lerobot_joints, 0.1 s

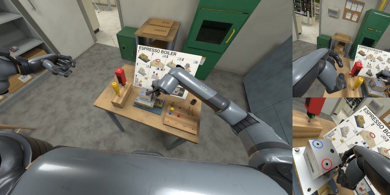R joints 37 39 -43 111 -152 78 -138, 516 -23 916, 3 -5 -100, 96 27 2, 0, tips 17 34 108, 25 54 110, 6 45 63, -14 43 57. L joints 90 134 -116 116 -15 38 154, 447 374 1132, 11 -76 -64, -99 -14 0, 7, tips 17 -30 107, 25 -63 109, 6 -44 75, -13 -40 67. Torso joints 693. Base. Head 5 56. Camera 121 6 1436, 56 5 -83, 9 -100 0
{"right_j1.pos": 37.4, "right_j2.pos": 39.3, "right_j3.pos": -43.4, "right_j4.pos": 110.6, "right_j5.pos": -151.7, "right_j6.pos": 77.9, "right_j7.pos": -137.6, "right_grip.pos": 0, "right_thumb_x.pos": 17.5, "right_thumb_y.pos": 34.1, "right_thumb_z.pos": 107.7, "right_index_x.pos": 24.6, "right_index_y.pos": 54.3, "right_index_z.pos": 109.6, "right_middle_x.pos": 5.6, "right_middle_y.pos": 44.9, "right_middle_z.pos": 63.3, "right_ring_x.pos": -13.6, "right_ring_y.pos": 42.8, "right_ring_z.pos": 56.8, "left_j1.pos": 89.8, "left_j2.pos": 133.6, "left_j3.pos": -116.5, "left_j4.pos": 116.3, "left_j5.pos": -14.6, "left_j6.pos": 38.2, "left_j7.pos": 153.9, "left_grip.pos": 8, "left_thumb_x.pos": 17.4, "left_thumb_y.pos": -29.7, "left_thumb_z.pos": 107.3, "left_index_x.pos": 25.4, "left_index_y.pos": -63.2, "left_index_z.pos": 109.4, "left_middle_x.pos": 5.6, "left_middle_y.pos": -43.6, "left_middle_z.pos": 75.0, "left_ring_x.pos": -13.1, "left_ring_y.pos": -40.5, "left_ring_z.pos": 66.7, "t1.pos": 693.3, "forward.pos": 0.0, "left.pos": 0.0, "turn_left.pos": 0.0, "pan.pos": 5.3, "tilt.pos": 56.0}

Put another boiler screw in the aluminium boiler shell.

{"right_j1.pos": 42.1, "right_j2.pos": 40.6, "right_j3.pos": -48.9, "right_j4.pos": 111.6, "right_j5.pos": -154.5, "right_j6.pos": 80.1, "right_j7.pos": -134.0, "right_grip.pos": 0, "right_thumb_x.pos": 18.5, "right_thumb_y.pos": 41.0, "right_thumb_z.pos": 104.6, "right_index_x.pos": 24.0, "right_index_y.pos": 48.1, "right_index_z.pos": 105.7, "right_middle_x.pos": 5.6, "right_middle_y.pos": 45.0, "right_middle_z.pos": 63.3, "right_ring_x.pos": -13.4, "right_ring_y.pos": 42.4, "right_ring_z.pos": 56.8, "left_j1.pos": 89.7, "left_j2.pos": 133.6, "left_j3.pos": -116.3, "left_j4.pos": 116.3, "left_j5.pos": -14.7, "left_j6.pos": 38.3, "left_j7.pos": 154.1, "left_grip.pos": 8, "left_thumb_x.pos": 17.7, "left_thumb_y.pos": -30.1, "left_thumb_z.pos": 107.2, "left_index_x.pos": 25.6, "left_index_y.pos": -63.2, "left_index_z.pos": 109.4, "left_middle_x.pos": 5.6, "left_middle_y.pos": -43.6, "left_middle_z.pos": 75.1, "left_ring_x.pos": -13.2, "left_ring_y.pos": -40.4, "left_ring_z.pos": 66.8, "t1.pos": 692.2, "forward.pos": 0.0, "left.pos": 0.0, "turn_left.pos": 0.0, "pan.pos": 5.3, "tilt.pos": 56.0}
